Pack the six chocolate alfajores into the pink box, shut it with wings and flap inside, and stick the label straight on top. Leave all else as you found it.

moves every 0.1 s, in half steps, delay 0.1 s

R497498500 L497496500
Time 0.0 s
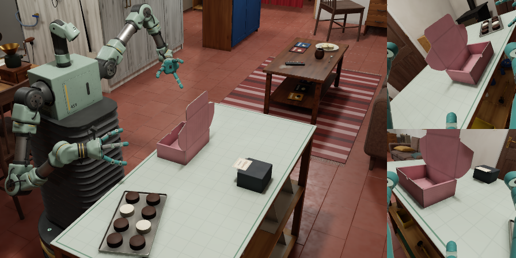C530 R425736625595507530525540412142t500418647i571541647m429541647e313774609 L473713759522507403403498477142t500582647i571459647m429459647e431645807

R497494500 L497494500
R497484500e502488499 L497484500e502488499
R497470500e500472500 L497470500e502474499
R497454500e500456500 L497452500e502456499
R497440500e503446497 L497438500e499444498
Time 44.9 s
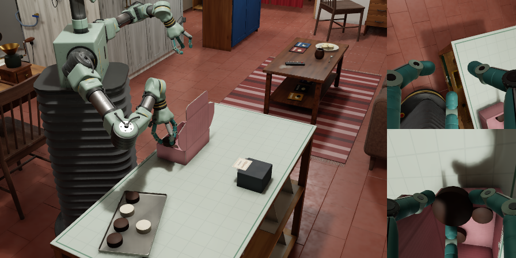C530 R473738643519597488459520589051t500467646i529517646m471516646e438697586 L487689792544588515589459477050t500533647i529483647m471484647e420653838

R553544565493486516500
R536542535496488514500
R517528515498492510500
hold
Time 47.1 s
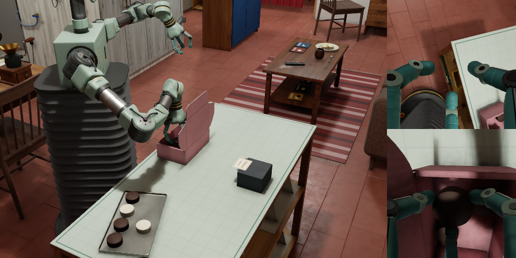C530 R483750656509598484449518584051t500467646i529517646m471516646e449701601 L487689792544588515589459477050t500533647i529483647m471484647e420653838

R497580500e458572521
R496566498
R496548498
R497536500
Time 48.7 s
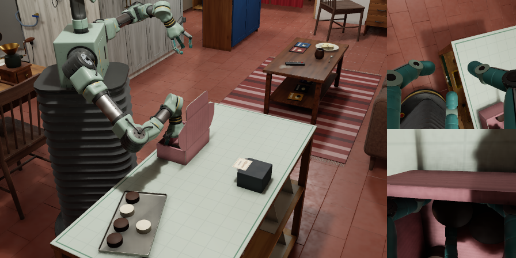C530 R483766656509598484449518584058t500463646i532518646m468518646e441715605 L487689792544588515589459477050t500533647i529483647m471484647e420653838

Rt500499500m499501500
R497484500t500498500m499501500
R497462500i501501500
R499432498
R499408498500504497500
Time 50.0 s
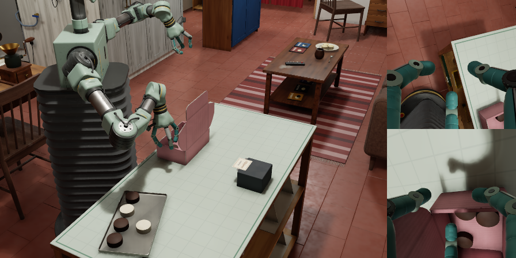C530 R470744634521597487473519595061t500461646i534520646m467519646e429697579 L487689792544588515588459477050t500533647i529483647m471484647e420653838

R466534357497526484500
R469534358495524484500
R466528357495524484500
R463522357493526485500
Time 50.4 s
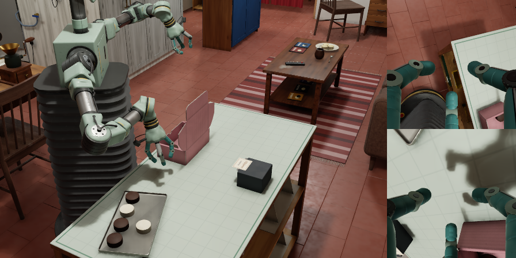C530 R466749615526595482487522597062t500461646i534520646m467519646e413693569 L487689792544588515589459477050t500533647i529483647m471484647e420653838

R456514358493526485500
R449504361493528488500
R441496365493528488500
R438490367494528489500
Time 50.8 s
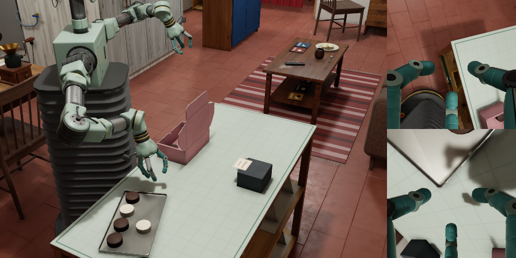C530 R460751592530592475503526597062t500461646i534520646m467519646e398677560 L487689792544588515589459477050t500533647i529483647m471484647e420653838

R435488367496530493500
R437490366499530496500
R438494364503530500500
R443498363507530502500
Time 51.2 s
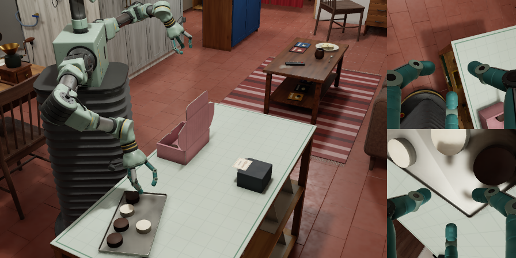C530 R450750571529590468519527594062t500461646i534520646m467519646e390655556 L487689792544588515589459477050t500533647i529483647m471484647e420653838

R446498361508530504500
R445498359512528506500
R444496362515526506500
R448492367518522506500
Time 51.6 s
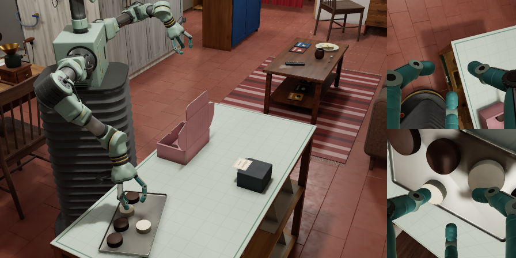C530 R440751547520593470535522591062t500461646i534520646m467519646e388639558 L487689792544588515589459477050t500533647i529483647m471484647e420653838

R454492377518520506500e527462511
R463494391518518506500e525486505
R470500406515516506500e502518496
R473506419514514504500e481540490
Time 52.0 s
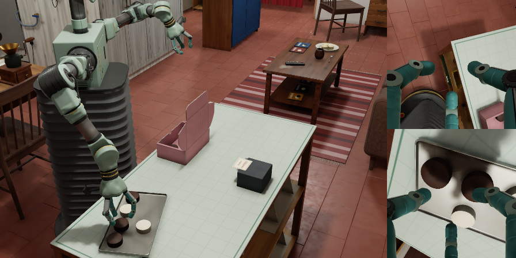C530 R434751531514596477543516589062t500461646i534520646m467519646e391634559 L487689792544588515589459477050t500533647i529483647m471484647e420653838

R478516441514510504500
R484522464514508504500
R490518482
hold
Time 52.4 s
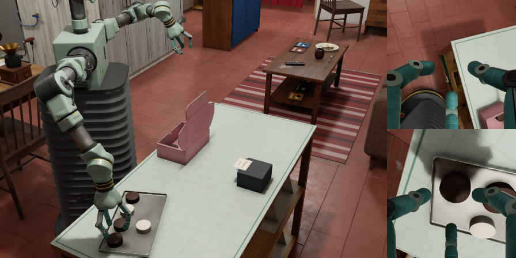C530 R430754521510598483548510587062t500461646i534520646m467519646e388642558 L487689792544588515589459477050t500533647i529483647m471484647e420653838

R497502500503500500500
hold
hold
hold
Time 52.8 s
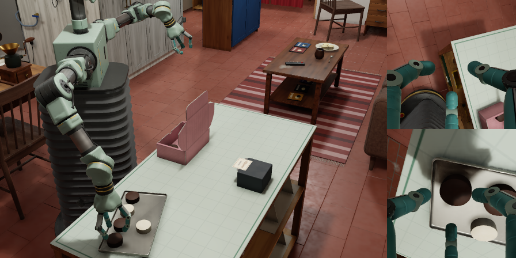C530 R430755521510598485548509587062t500461646i534520646m467519646e388643557 L487689792544588515589459477050t500533647i529483647m471484647e421653838

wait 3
R500496503
hold
R498496504
hold
hold
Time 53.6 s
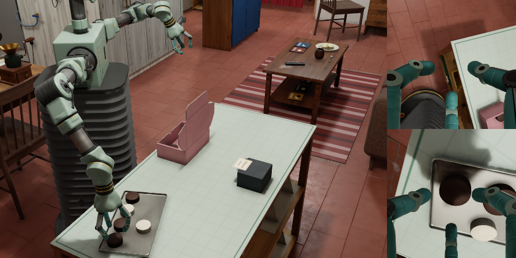C530 R430755521510598485548509587062t500461646i534520646m467519646e388643557 L487689792544588515589459477050t500533647i529483647m471484647e421653838

hold
R498518501t500497500i503501500m497502500
R498538501
R497552503i502501500
R498550501
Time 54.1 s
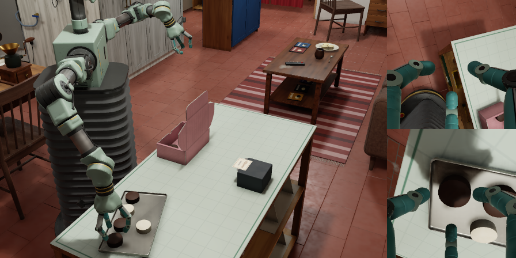C530 R430757521510598485548509587065t500459646i536520646m465520646e388645557 L487689792544588515589459477050t500533647i529483647m471484647e421653838

R498536501
R498518501
hold
hold
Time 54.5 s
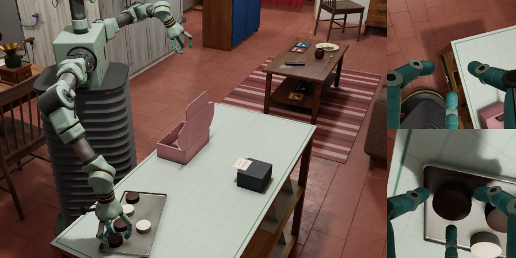C530 R430764521510598485548509587067t500458646i536520646m464520646e389651557 L487689791544588515589459477050t500533647i529483647m471484647e421653838

hold
Rt500508500i493496500m507496500
Rt500511500i490494500m510495500
Rt500511500i490494500m510495500
